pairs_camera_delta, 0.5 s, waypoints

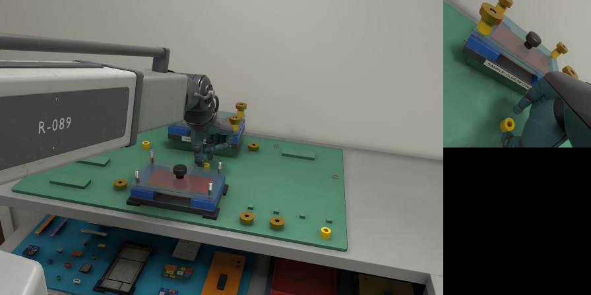R -36 26 1003, -5 88 47, 43 -40 81, 13, tips 15 25 121, 16 71 123, 7 36 87, -8 31 78, -18 32 70. Base. Camera 536, 5 -88 -47

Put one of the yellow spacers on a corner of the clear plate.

position x=-1 y=+10 z=+6 rotation rx=+0.4 ry=+0.0 rz=+0.0 grip=-8 thumb thumb_x=+0 thumb_y=+7 thumb_z=+1 index index_x=+0 index_y=-4 index_z=+0 middle middle_x=+0 middle_y=+0 middle_z=+0 ring ring_x=+0 ring_y=+0 ring_z=+0 little little_x=+0 little_y=+1 little_z=+0
